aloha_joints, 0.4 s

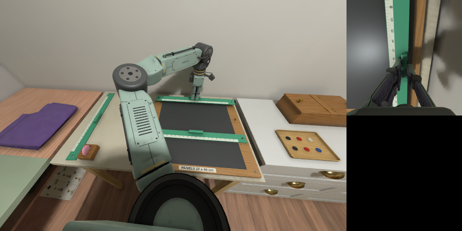R joints -33 108 94 81 -108 -89 -136, 805 -77 70, 0 0 -100, 100 0 0, 12. Torso joints 585. Base. Head 5 48. Camera 235 7 513, 67 6 -74, 9 -100 0
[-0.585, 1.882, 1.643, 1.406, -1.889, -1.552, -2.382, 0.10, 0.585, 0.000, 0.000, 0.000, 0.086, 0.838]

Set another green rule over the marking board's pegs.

[-0.591, 1.870, 1.648, 1.421, -1.878, -1.541, -2.388, 0.00, 0.585, 0.000, 0.000, 0.000, 0.085, 0.837]
